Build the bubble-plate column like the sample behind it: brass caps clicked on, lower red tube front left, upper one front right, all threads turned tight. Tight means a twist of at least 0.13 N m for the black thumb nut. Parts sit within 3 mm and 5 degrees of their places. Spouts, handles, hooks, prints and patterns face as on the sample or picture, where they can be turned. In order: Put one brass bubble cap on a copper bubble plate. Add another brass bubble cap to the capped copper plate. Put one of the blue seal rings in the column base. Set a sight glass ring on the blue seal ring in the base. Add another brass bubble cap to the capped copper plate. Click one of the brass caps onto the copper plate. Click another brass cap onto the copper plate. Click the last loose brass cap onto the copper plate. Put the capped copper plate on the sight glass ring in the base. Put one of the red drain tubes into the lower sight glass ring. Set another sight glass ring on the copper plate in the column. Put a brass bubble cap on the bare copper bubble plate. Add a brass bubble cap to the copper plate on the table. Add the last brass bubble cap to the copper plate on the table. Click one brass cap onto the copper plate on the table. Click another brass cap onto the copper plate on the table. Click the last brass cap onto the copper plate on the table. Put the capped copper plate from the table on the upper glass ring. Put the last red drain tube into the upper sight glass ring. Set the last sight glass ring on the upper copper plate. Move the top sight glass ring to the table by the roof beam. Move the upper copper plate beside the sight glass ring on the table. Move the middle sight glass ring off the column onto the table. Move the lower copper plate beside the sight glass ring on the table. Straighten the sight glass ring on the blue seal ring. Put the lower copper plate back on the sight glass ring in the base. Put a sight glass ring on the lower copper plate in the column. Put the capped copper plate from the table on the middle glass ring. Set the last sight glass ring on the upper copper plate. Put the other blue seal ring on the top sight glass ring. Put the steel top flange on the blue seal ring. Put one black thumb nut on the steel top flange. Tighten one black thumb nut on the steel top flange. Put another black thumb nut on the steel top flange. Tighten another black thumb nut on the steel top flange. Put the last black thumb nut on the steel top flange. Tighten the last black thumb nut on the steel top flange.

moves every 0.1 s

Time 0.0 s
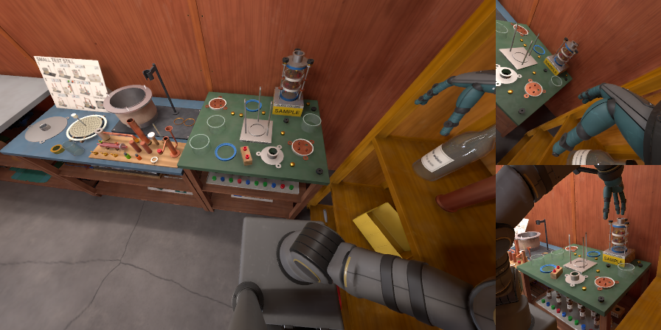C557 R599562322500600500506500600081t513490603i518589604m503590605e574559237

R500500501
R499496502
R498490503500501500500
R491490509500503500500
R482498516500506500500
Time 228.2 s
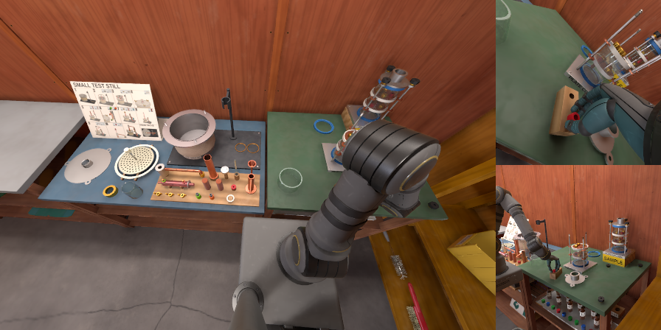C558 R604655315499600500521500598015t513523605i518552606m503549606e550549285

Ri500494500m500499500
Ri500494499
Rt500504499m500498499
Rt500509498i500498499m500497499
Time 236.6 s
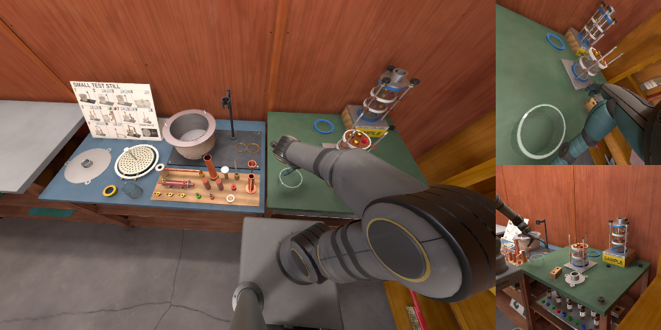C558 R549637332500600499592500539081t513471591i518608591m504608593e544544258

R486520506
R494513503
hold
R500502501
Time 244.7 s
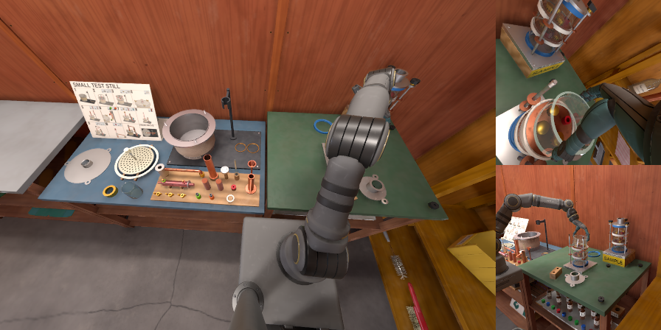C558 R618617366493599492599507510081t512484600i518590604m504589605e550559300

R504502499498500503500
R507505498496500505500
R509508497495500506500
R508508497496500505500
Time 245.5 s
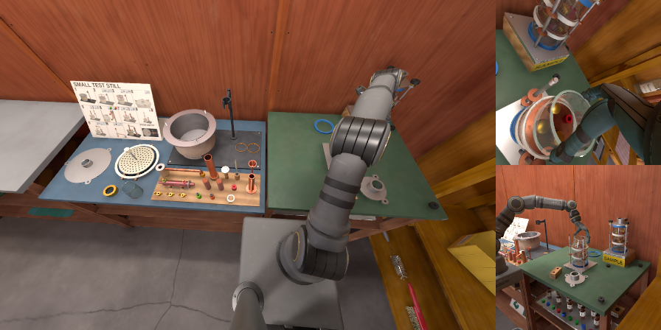C558 R620619365486598488598515510081t514482599i518590604m504587606e555562303

Rt499512504i500491503m500498500
hold
hold
R505503498
R505499498
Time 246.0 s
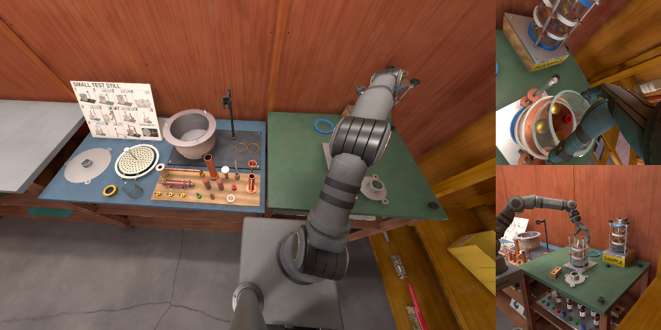C558 R620619365486598487598516510081t515481599i519590604m504587606e555562303

R505496498
R505496498499501500500
R504497499
Rt498509502m500496500
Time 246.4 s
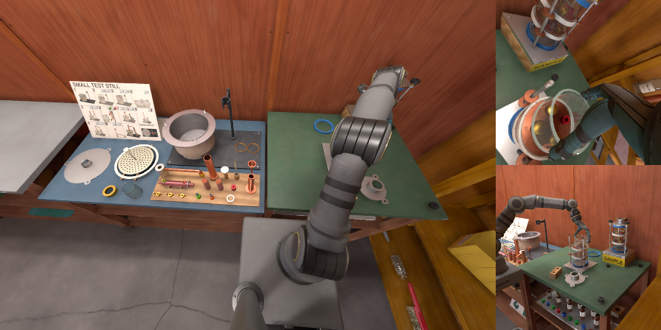C557 R619617365485598487598516510081t516484601i519592603m504588605e554561303

hold
hold
hold
hold
hold
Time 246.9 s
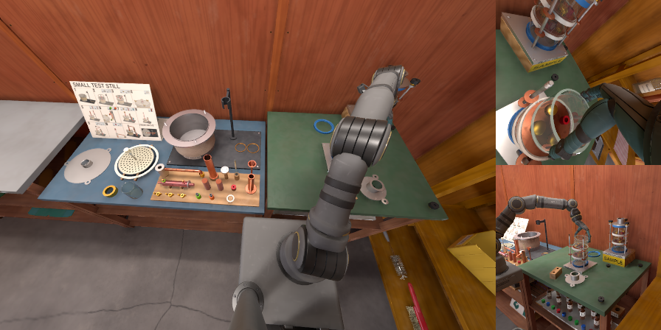C557 R619617365485598487598516510081t516484601i519592603m504588605e554561303

R503502496500500498500t496507502
R503506493500500496500
R503509492500500495500
R503511492500500496500
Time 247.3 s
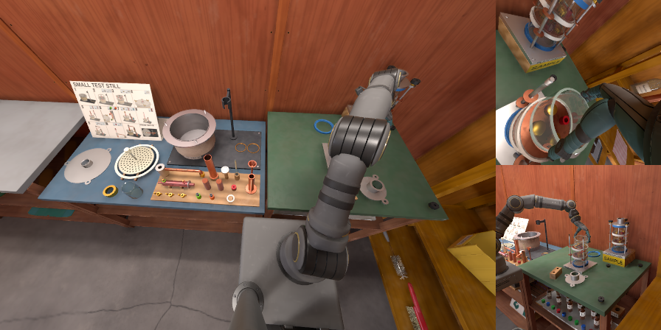C557 R619617365490599487599511510081t517483600i520591603m504587605e552560302

R504513493
R504515494t496511503i498490503m500498501
hold
R505514495
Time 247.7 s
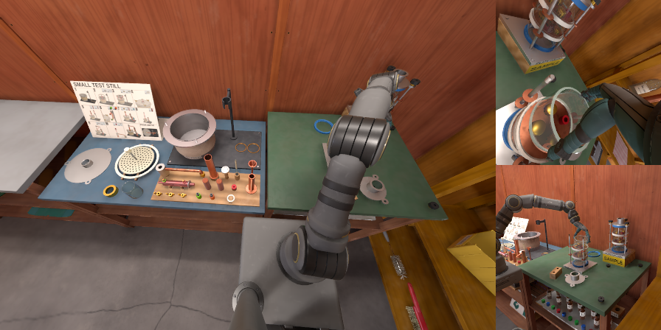C558 R621619364492599489599509511081t517482600i520592603m504587606e553560302

Rt496506502i498493503m499500500
hold
hold
R504509496
R504504496
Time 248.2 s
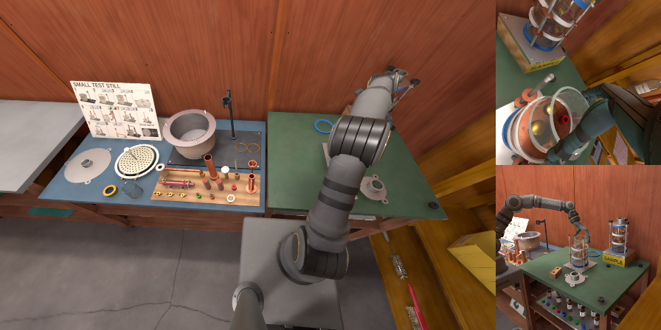C558 R621619364492599488599510510081t518481599i520592603m503587606e553560302

R504501496
R504500496
hold
hold
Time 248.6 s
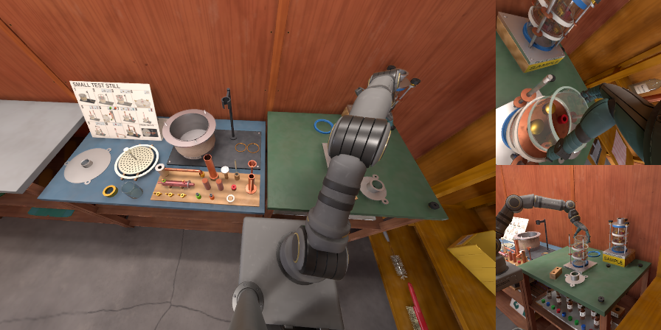C557 R619617364491599487599510511081t518482600i520592603m503587606e552559301

R504502496500501500500
Rt495508502i498492503
hold
Rt495510503i498490503m501499500
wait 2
R506506495499500501500
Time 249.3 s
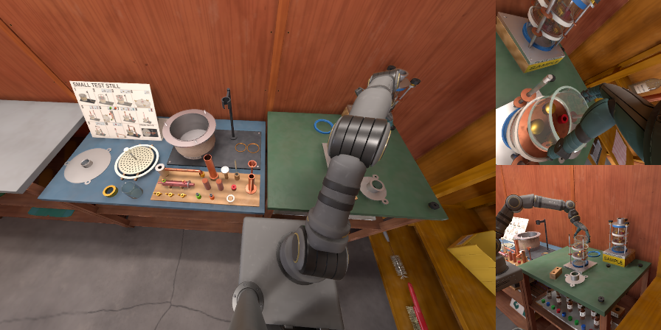C557 R619617364491599488599510510081t518483600i520591603m504587606e551559301

R508510494498500501500
R509513493497501502500
R510516493t495511503m500498500
R510518493
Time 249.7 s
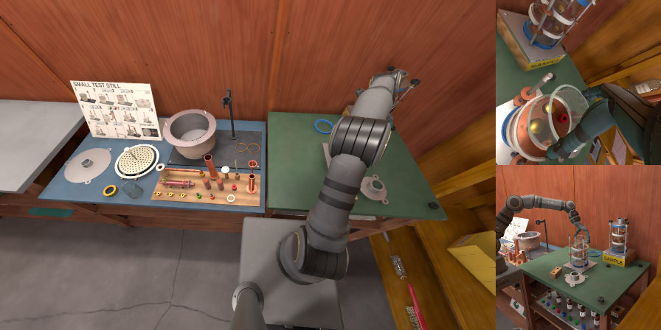C558 R621619363490599486599512510081t519482600i520592603m504586606e554561302

R509519494
R508519494
hold
hold
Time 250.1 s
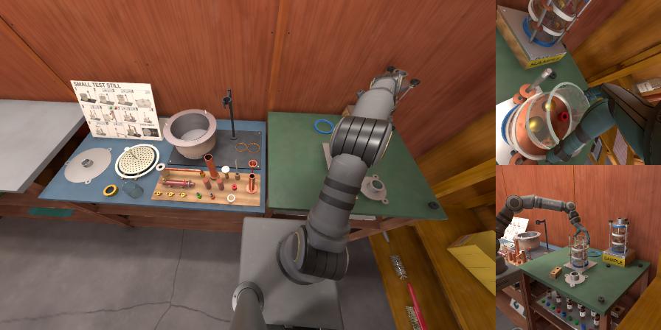C558 R622620363488598487599513510081t517480599i518592603m504585606e555561303

hold
R508511498
R508507498
R508504498
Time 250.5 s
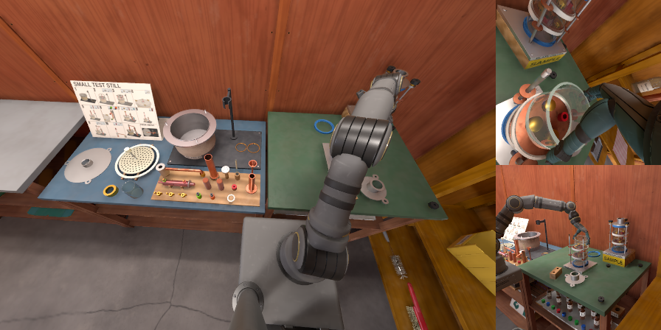C558 R622620363488598486599513510081t517479599i518591603m504585606e555561303

R508502497
hold
hold
R507504497499500499500
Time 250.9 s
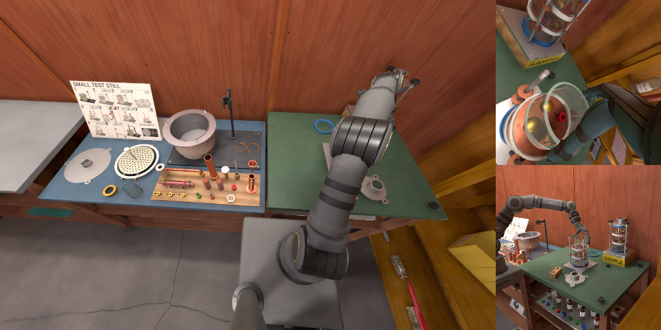C558 R622620362489598486599513510081t516481599i519590604m504585606e554561302

hold
hold
hold
hold
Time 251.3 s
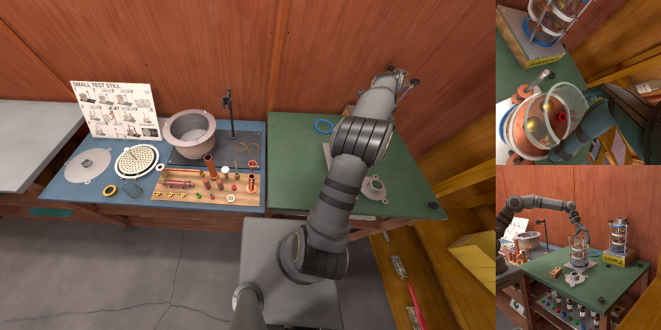C558 R622619362489598485599513510081t516482600i519590604m504585606e554561302

R503504498500501497500
R500503498500501495500
R497501498500501493500
R496501499500500492500
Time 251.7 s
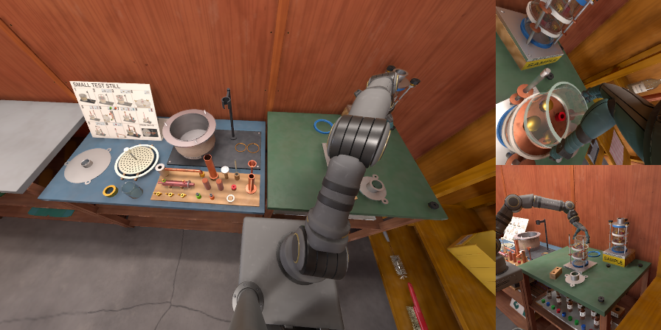C558 R620619362494599486599508510081t514485601i519591603m504585606e552560301

R494500500500500492500t499508502i499490503
R493499500500500492500
R492499500500500493500
R493498500500500493500t501507502i499485504m500497500
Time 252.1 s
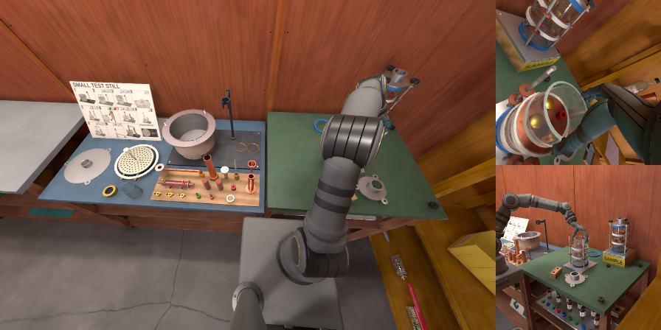C558 R618619362503599486599498510081t514489602i518591603m504585606e547558300

R495498500
hold
Rt500510502i500488502m500497500
hold
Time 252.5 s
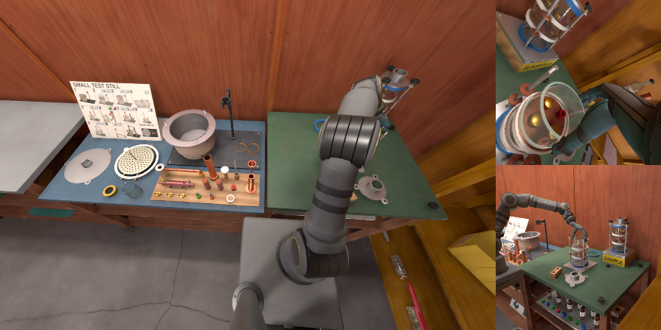C558 R617618362506599486599495510081t514489602i518587605m504583605e545557299

hold
Ri500487503m500497500
hold
hold
Rt501505501i499491502m500499500
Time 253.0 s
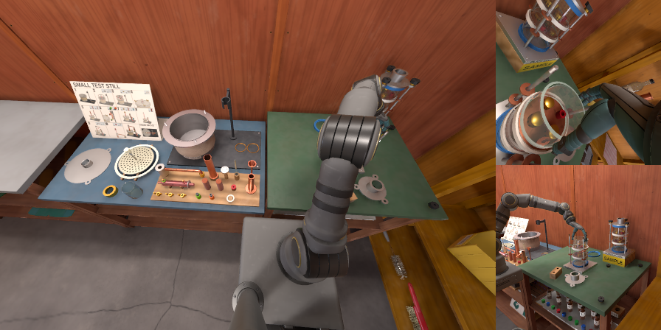C558 R617618362506599486599495510081t514490603i518588605m504582605e545557299

Rt500501500i500499500m500499500
Rt500499500i500501500m500501500
Rt500498499i500501500m500502500
Rt500498499i500501500m500503500
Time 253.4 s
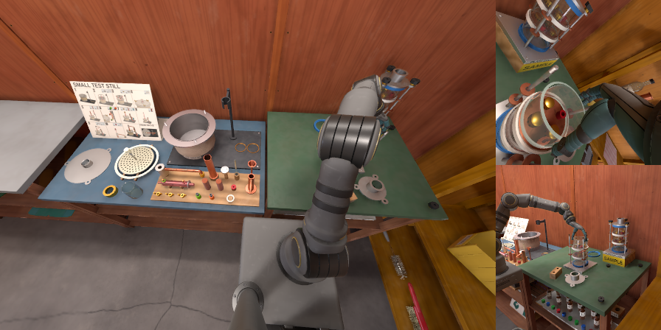C558 R617618362506599486599495510081t514487602i518590604m504583605e545557299

Rt500498499i500502499m500503500
Rt500497498i500503499m500503500
hold
hold
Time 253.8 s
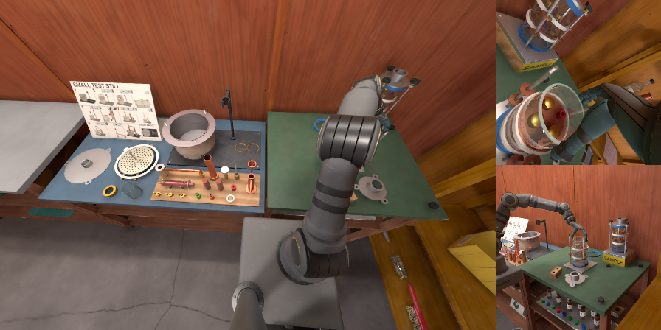C558 R617618362506599486599495510081t514484600i518591604m504586605e545557299

Ri500502499m500502500
R500499501t500501501i500502499m500506498
R500495501t499502501i500501499m500506498
R500490502501500500500t499503502i500501499
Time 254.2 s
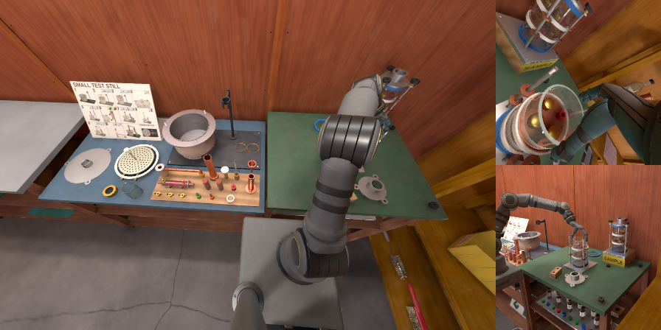C558 R617618362506599486599496510081t513484600i518591603m504592604e545557299

R499486503503500501500
R498483504505500502500
R496482506508500504500
R495482507509500504500
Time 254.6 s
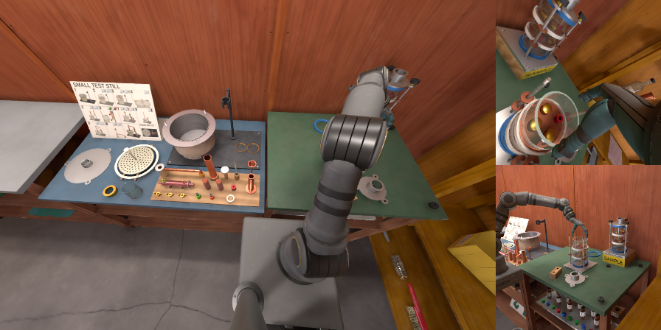C558 R616612364503600493599498510081t513486602i518590604m504593603e545556297

R496486506508500504500
R497490504506500503500
R499495502
hold
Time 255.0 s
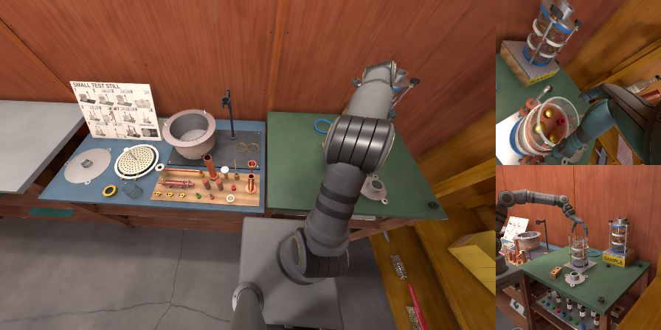C558 R614608365500600500600500510081t513487602i518590604m504593603e546554295

hold
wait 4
R500490500501500500500t500504502i500494501m500496502
R498481498501502499500t500509503m500490502
R492474492503505496500t500511503i500494501m500488502
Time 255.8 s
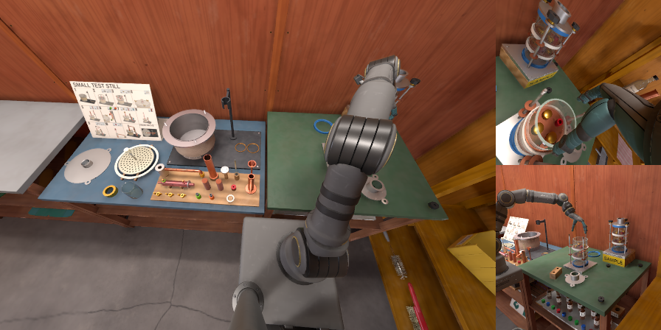C558 R614604365501600500600499509080t513491604i518582606m504587605e546554294

R484476484503510493500i500499499m500494500
R474487476505513490500i500502499m500496500
R468501471505516488500i500503498
R464518470506516486500i500504498
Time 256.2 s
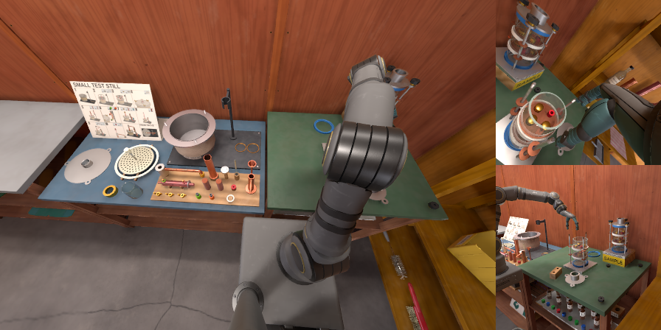C558 R605601357513599505599487492070t513498605i517579607m504581605e540549285

R464530473505516485500i500504498
R465539480504516484500i500507498
R468545487503515483500t500505501i500504499m500498500
R472550495502516483500t500500499i500503499m500499500
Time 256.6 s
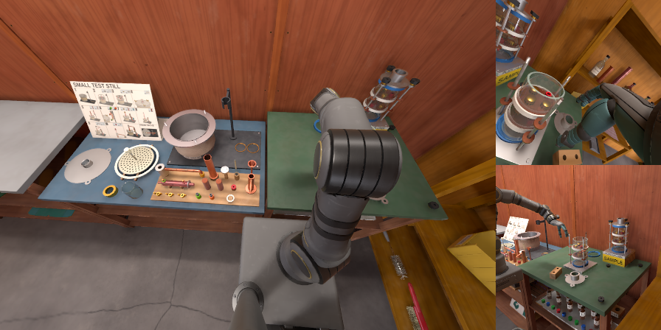C558 R595612351531595507592471475070t513499605i517581607m504581605e535548281

R477553502502516484500m499500500
R482556508501516485500t500498499m500501500
R486558511500515487500
R491554509499512491500
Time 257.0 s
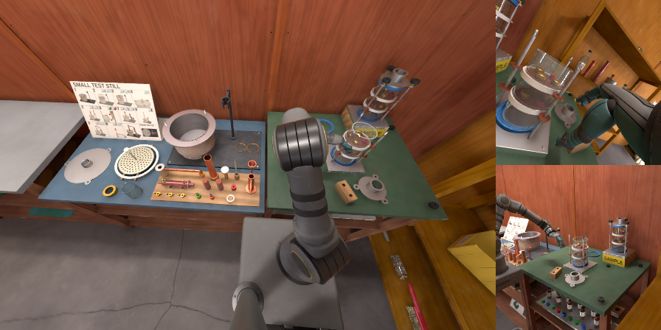C558 R588634352551586499577453456069t513498604i517579607m503580605e524559298

R496546507500509494500
R499534503500505497500i501502499
R500523501i501502499
R500512500i500502498
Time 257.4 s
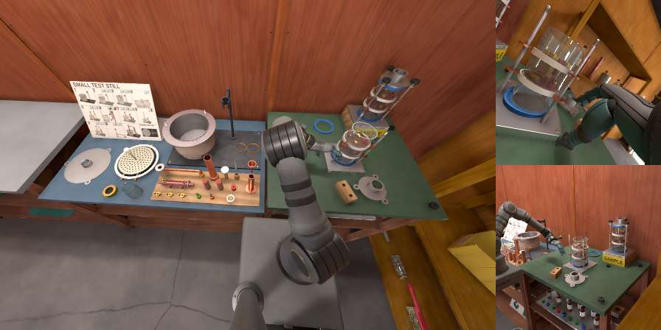C557 R586645353555584495572450452069t513498604i518578607m504581605e519570308

R500504500500500500500i500503498
Ri500503498
Ri500501499
R501500500
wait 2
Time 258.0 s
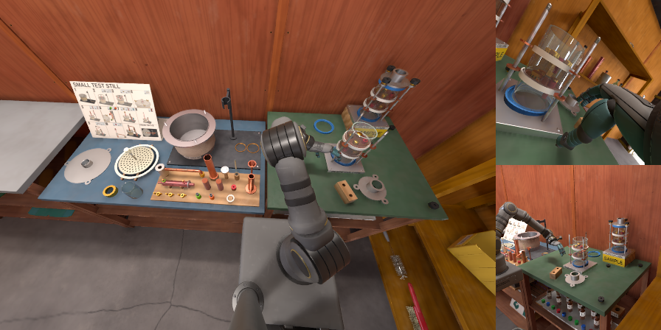C558 R587646353555583495572450452070t513498604i518580605m504581605e520572309

hold
R501491500t500498500i500502500m500502500
R501480500500499501500t500492500i500507500m500508500
R504465497501496505500t500487497i500513497m500513498
R507454494501493508500t500484494i500516493m500516494
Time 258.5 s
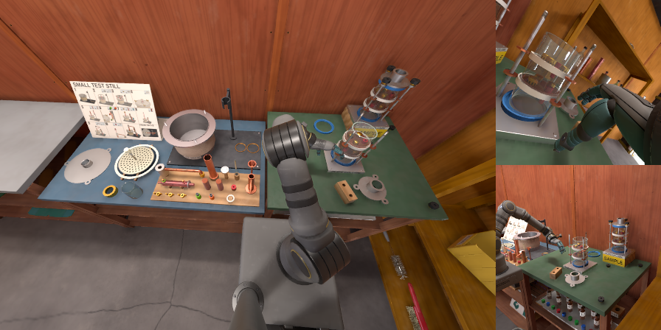C557 R586639353554584496574451453081t513491604i518588605m503588605e520567306

R514445492501491513500t500484491i500517490m500517490
R520441494500491516500t498488492
R528442500500492518500
R534444507499494519500t500497498
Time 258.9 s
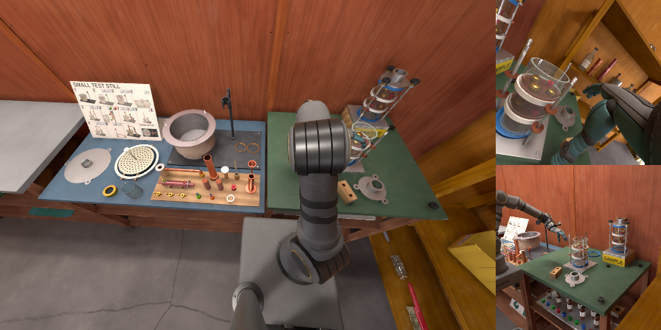C558 R593621351537593502586466461081t512475595i518604595m503604596e530553291

R539451517499494519500t501499499
R542458524498493519500
R542474529497490518500
R539489531497488516500
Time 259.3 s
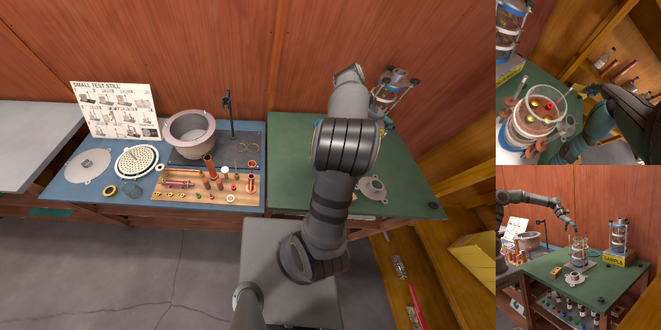C558 R606606358515599502594487469081t513474594i518605595m503605595e539553293

R531507527497488513500
R522518521498490509500
R512522512499493506500
R506518506500496503500
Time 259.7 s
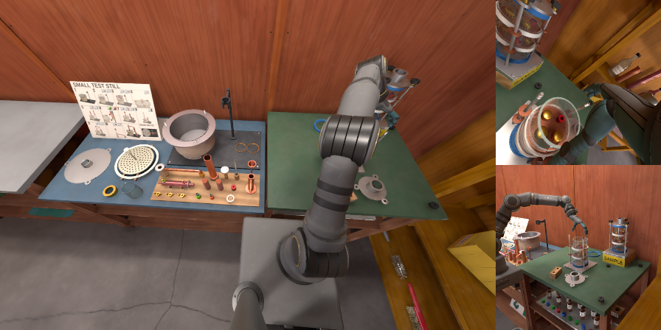C558 R615610366501600500598499481081t513474594i518605595m503605595e547560302

R502510502
hold
hold
hold
